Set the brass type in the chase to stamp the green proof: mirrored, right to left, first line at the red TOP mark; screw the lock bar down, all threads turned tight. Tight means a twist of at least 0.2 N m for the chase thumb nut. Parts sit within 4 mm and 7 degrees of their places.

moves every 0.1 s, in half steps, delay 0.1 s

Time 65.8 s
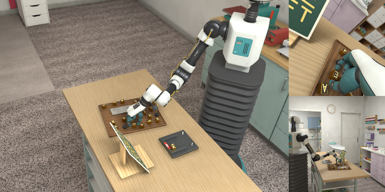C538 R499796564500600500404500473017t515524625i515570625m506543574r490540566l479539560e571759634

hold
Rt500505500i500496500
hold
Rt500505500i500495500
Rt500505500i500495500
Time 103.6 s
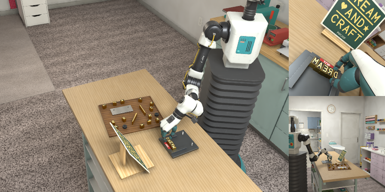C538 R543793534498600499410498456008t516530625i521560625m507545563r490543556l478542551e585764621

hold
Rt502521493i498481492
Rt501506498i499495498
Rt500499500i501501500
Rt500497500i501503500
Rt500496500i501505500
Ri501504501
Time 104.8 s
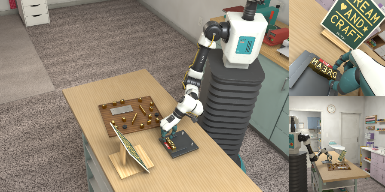C538 R543791534498600499411498455018t516523625i522567626m507544563r490542556l478542551e585764621

R486454499500472500500i495524500m499499507r500499506l500499504
R478472500500454500500t499486499i495513499m499500505
R470490498500440500500t500495500r500500504l500500502
R468502498502434500500m500501502
R466504499502432498500r500500502
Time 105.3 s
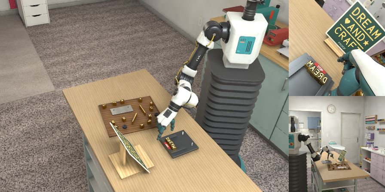C538 R538783533498600499428498431061t515494624i516597626m506543573r490540564l478540557e571760626

R466504499500430498500l501500501
R468504498500432498500r500500501
R470504498500438500500l500500501
R478500498498454500500
R488500499498472498500l500499501
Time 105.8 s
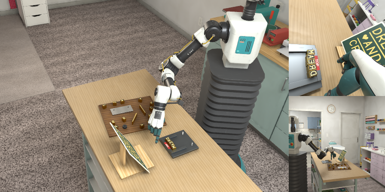C538 R529785533499600501480500402061t515494624i515596627m506544574r490540566l479540558e549746635

R496500500500488498500
R500496500500496500500
R502496500
hold
hold
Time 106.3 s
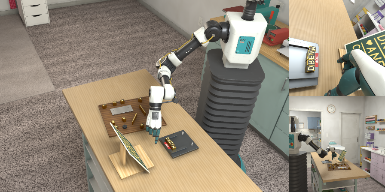C538 R527785533500600500493500400061t515494624i515596627m506544574r490540566l479539559e546742635

hold
hold
R504498500
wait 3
B498498495
B492492480
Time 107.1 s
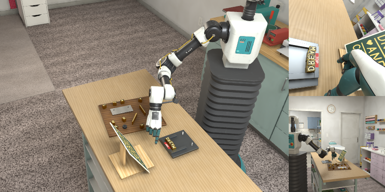C538 R527785533500600500493500400061t515494624i515596627m506544574r490540566l479539559e546743635

B485486462
R497496508 B479481448
B476479442
B476479443
B481483453
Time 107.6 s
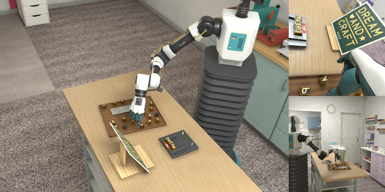C538 R504786565500600500477500403061t515494624i515596627m506544574r490540566l478539559e539742659

B488489468
hold
hold
hold
hold
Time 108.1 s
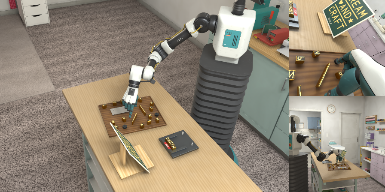C538 R496785580500600500469500405061t515494624i515596627m506544574r490540566l479539559e538743675

hold
hold
hold
hold
hold
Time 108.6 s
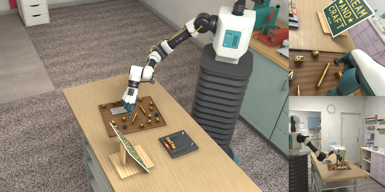C538 R495785581500600500469500405061t515494624i515596627m506544574r490540566l479539559e538743675

hold
R508504497
R512512493
R517526491
R521534488
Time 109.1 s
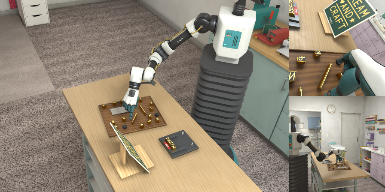C538 R497787579500600500469500405061t515494624i515596627m506544574r490540566l479539559e539744674

R517536491
R510530495
R502520500
R502512500
R502504500
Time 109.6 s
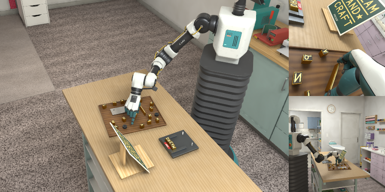C538 R499796578500600500469500405061t515494624i515596627m506544574r490540566l479539559e545750671

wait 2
Rt500505500i499501499
hold
Ri500501499
Rt500504501i500502500
Rt501517502i501489502m500500498r500501498l500501498
Rt501529501i501476502m500500497r500500497l501500497
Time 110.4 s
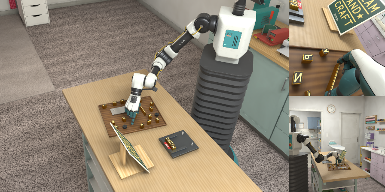C538 R499796578500600500469500405057t515497624i515595627m506544574r490540566l479539559e545750671

Rt501531499i501470501m500500497l501501497
Rt501531499m500500497r500500497l501501498
Rm500500497r500500497l501501498
Rm500500497l500500498
Rm500500497r500500497l500500498
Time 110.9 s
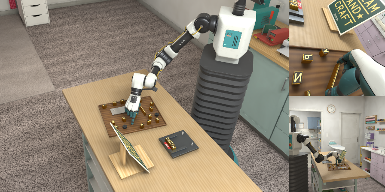C538 R499796578500600500469500405052t515501625i515592627m506544569r490540562l479540556e545750671

hold
Rm500500497r500501497l500501498
hold
Rm500500497r500501498l500501498
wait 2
Rm500501499r499501499
hold
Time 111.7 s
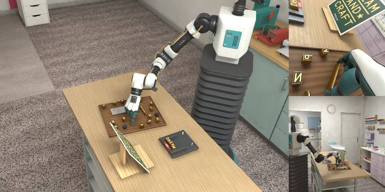C538 R499796578500600500469500405052t515501625i515592627m506545563r490542557l478541551e545750671

hold
R502486500
R502472500
R504450498
R510434493500498500500
R524436478500490500500
R541452459500482500500
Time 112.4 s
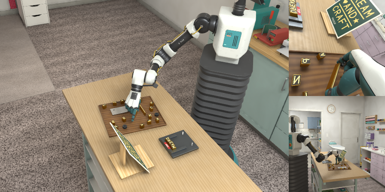C538 R500788577500600500470500405053t515501625i515592627m506545563r490542557l478541551e542747672

R561474437500474500500
R574488422500468500500
R580496416500464500500
R582496414500462500500
R580496418500464500500
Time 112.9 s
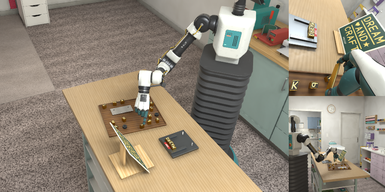C538 R515782561500600500493500400053t515501625i515592627m506545563r490542557l478541551e551754654

R580494418500464500500
R580494420500464500500
R582494418500464500500
R578496422498464502500
R573494426498468502500
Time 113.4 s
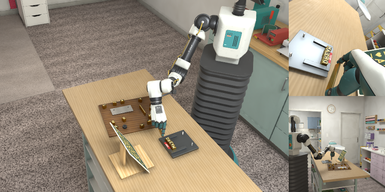C538 R535782540500600501525501403053t515501625i515592627m506545563r490542557l478541551e566753628

R554494446500476500500
R537494465500484500500
R519496487
R508496497498498500500
hold
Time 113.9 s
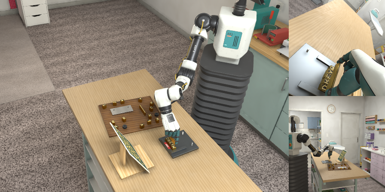C538 R547782527500600501544501410053t515501625i515592627m506545563r490542557l478541551e573747615

hold
hold
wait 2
R502494504
hold
hold
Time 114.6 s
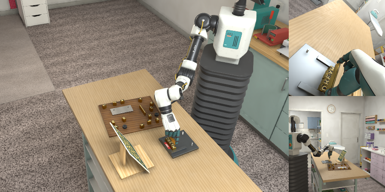C538 R547782527500600500544500410053t515501625i515592627m506545563r490542557l478541551e573747615

hold
R515500507506500504500
R525506512515500507500
R533512514517500509500t500531498i502473500r500501499
R531516514517500509500
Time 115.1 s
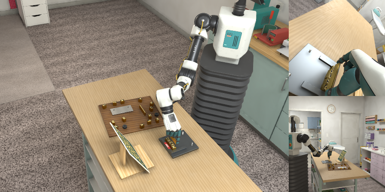C538 R549783529498600504544505410053t515501625i515592627m506545563r490542557l478541551e576748615

R521524510
R510528505
R502526502
R502520500
R504510498t503530499
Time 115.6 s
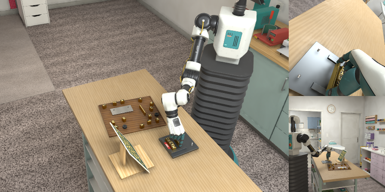C538 R553790531494599512543513411052t514501625i516592627m506545563r490543556l478541551e580749614

R506502498
R506496496
R506496496
hold
R502498500498500500500
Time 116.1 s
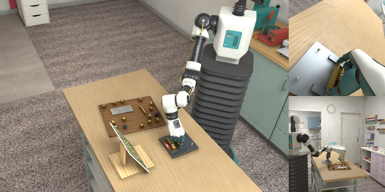C538 R554792530494599512543513411052t515501625i516592627m506545563r490543556l478541551e581748613

R500500502494500496500
R500502506490500495500
R500502506488500495500
R500502506488500495500
R500500506490500495500
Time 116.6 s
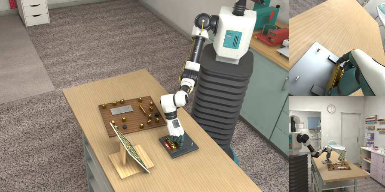C538 R553793530497600505544506410052t515501625i516592627m506545563r490543556l478541551e579750617

R500500504492500497500
R498498502
R498498502
R494496498
R490498497
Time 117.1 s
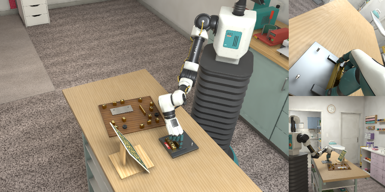C538 R553793530500600500544500410052t515501625i516592627m506545563r490543556l478541551e578752620

R486498495
R484498495
R486498497500500500500
R492498499
R496498500
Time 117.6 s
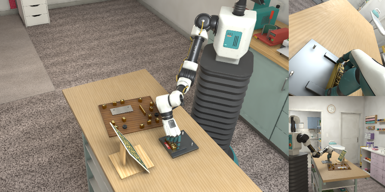C538 R550793528500600500544500410052t516501625i516592627m506545563r490543556l478541551e575750618

hold
hold
hold
Rt500515500i500486501
Rt499500500i500499500
R500492502t500499500i500501500
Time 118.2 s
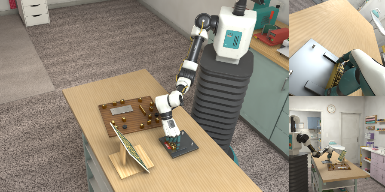C538 R549793528500600500544500410052t517501625i516593627m506545563r490543556l478541551e575750617

R500480502
R500462506500504500500t499509500i499493501m500499510r500498509l501498507
R499444512500508500500t499522500i500479501m500499508r500498507l501498505
R492448533500522500500t500528498i501473500m500500503r500499503l500499502
R480464560500540500500t500524497i501477498m500500497r500500497l500500498
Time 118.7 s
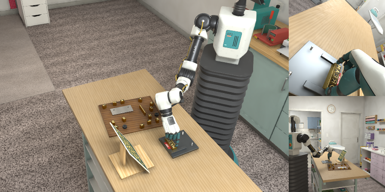C538 R548787529500600500541500409042t516508625i516587628m506543570r490541562l479540556e575750618

R472484584500558500500t499495499i499516497m500500504r500500504l500499503
R465494597500568500500t499498500i499512498
R464500601500572500500i499499499r500500505
R462502603500574500500
R464502601502572500500
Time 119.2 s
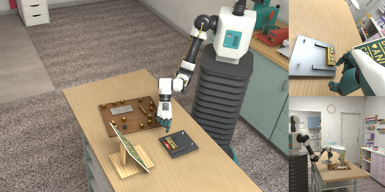C538 R540783550500600499492499400025t515522624i515581626m506544574r490540566l479538559e576762640

R462502603502574500500
R462502601502574500500
R464502601502574500500
R464502603502574500500
R462504603502574500500
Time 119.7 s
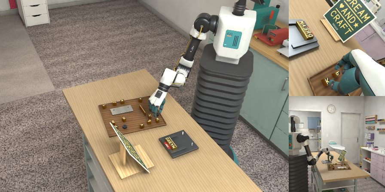C538 R531783576500600499434499425018t515524624i516570626m506544574r490541566l479539559e576766661

R462504603502574500500
R460504603502574500500
R460502603502574500500
R462502601502574500500
R463502599502572500500
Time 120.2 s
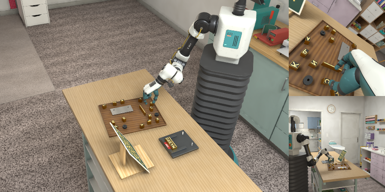C538 R520784602500600499402500481018t515524624i516570626m506544574r490541566l479539559e569763679

R463504597502570500500
R468502583504560500500
R478500558504544500500
R488498531502526500500
hold
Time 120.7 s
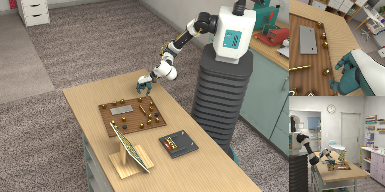C538 R512785624499600499406500535018t515524624i516570626m506544574r490541566l479539559e554752693

hold
R502498498
hold
R500500498
R498506494
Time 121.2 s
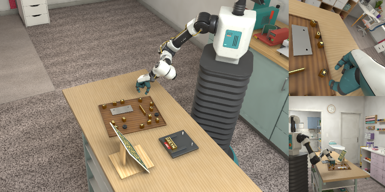C538 R511785626499600500408500539018t515524624i516570626m506544574r490541566l479539559e552750694

R495514488
R491524481
R486534477
R489536483
R495532492
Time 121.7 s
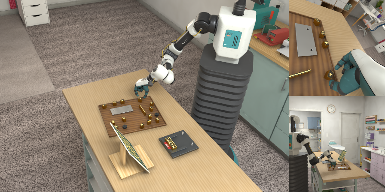C538 R508791623500600500408500539018t515524624i516570626m506544574r490541566l479539559e557754689

R500524496500500500500
R502514498
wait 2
R502498500
Rt500504500i500494499
hold
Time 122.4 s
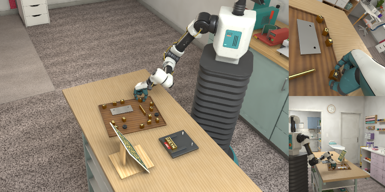C538 R508796622500600500408500539018t515524624i516570626m506544574r490541566l479539559e560757687

Ri500494500
Rt500504500i500496500
Ri500496500
Rt500503500i499500500
Rt500504499i501494498
Rt501515495i503483494m500500497r500500498l500501498
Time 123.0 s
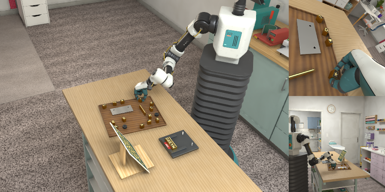C538 R508796622500600500408500539010t516529624i515563626m506544574r490541566l479539559e560757687

Rt502524491i505474489r500500497l501500497
Rt502526490i504474489m500500497l501501497
Rt503526490i505474489m500500497r500500497l501501497
Rm500500497r500500497
Rm500500497l500500498
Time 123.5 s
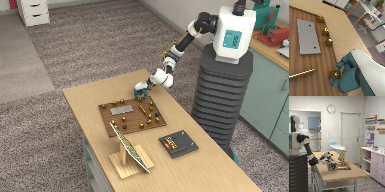C538 R508796622500600500408500539007t515531624i517561625m506544571r490541563l479540556e560757687

Rm500500497r500500497l500500498
hold
Rm500500497r500501497l500501498
hold
Rm500500497r500501498l500501498
R502496496
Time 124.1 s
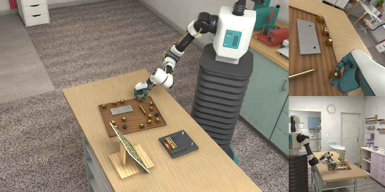C538 R508796622500600500408500539007t515531624i515561625m506544565r490541558l478541552e560757687

hold
Rm500501499r499501499l500501500
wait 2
R502486500
R502472498
R500450496500498500500
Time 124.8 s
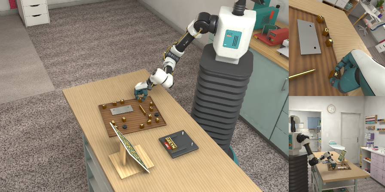C538 R508795622500600500408500539007t515531624i515561625m506545563r489542556l478542551e560757687

R499436490500494500500
R496440468500480500500
R492456448500468500500
R490474445500468500500
R493490456500474500500
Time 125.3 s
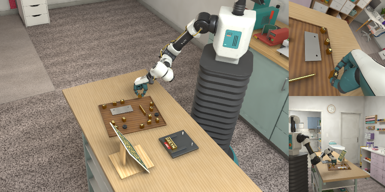C538 R507783616500600500404500527007t515531624i515561625m506545563r489542556l478542551e553754685

R498496474500484500500
hold
hold
hold
R502498500
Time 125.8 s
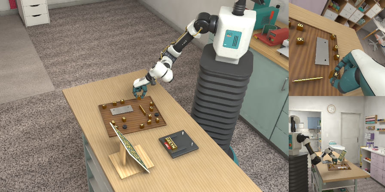C538 R505782611500600500401500515007t515531624i515561625m506545563r489542556l478542551e553755681

hold
B500500507
B501501519
B502501532
B502502544
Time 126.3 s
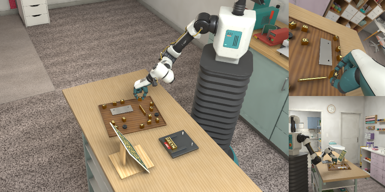C538 R507782606500600500401500512007t515531624i515561625m506545563r489542556l478542551e553755679

B502502555
B503502565
B504503572
B504503575
B503503577
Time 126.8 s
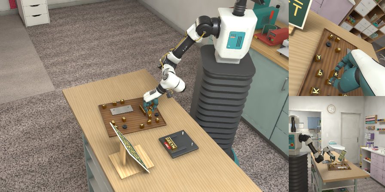C538 R522782575500600500401500489007t515531624i515561625m506545563r489542556l478542551e550755658

B503503576
B503503572
B503502567
B503502558
B503502547
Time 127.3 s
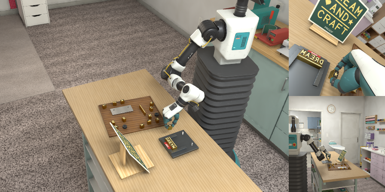C538 R549782544500600500407500464007t515531624i515561625m506545563r489542556l478542551e554755632

B502502535
B501501522
hold
hold
R502498500 B500500500
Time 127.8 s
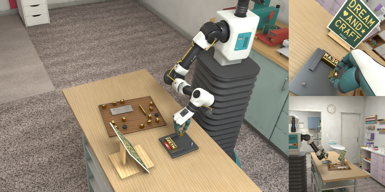C538 R559782535500600500411500455007t515531624i515561625m506545563r489542556l478542551e557755621

R503500488
R506504473
R509510457498500502500
R508516451
R507520463498500502500
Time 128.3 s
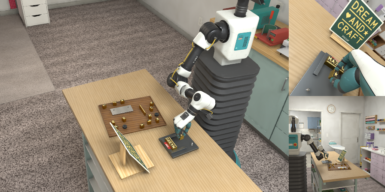C538 R560784529500600499411499455007t515531624i515561625m506545563r489542556l478542551e563757617

R505524482
R502528496
R502530500
R500522500
R500512496
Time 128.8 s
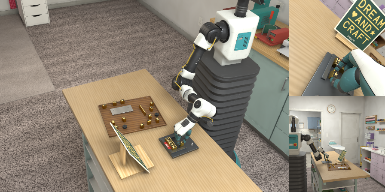C538 R560792525499600499411499455007t515531624i515561625m506545563r489542556l478542551e569760615

R501504492
R503500490
R503498492
R504496494
hold
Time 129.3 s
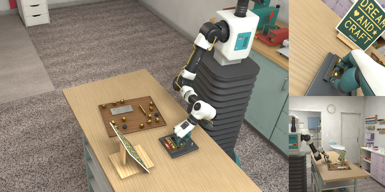C538 R560793524499600499410499456007t515531624i515561625m506545563r489542556l478542551e571760614

hold
Rt501514496i502486496
Rt501500500i500499500
Rt500498500i500502500
Rt501496500i500503500
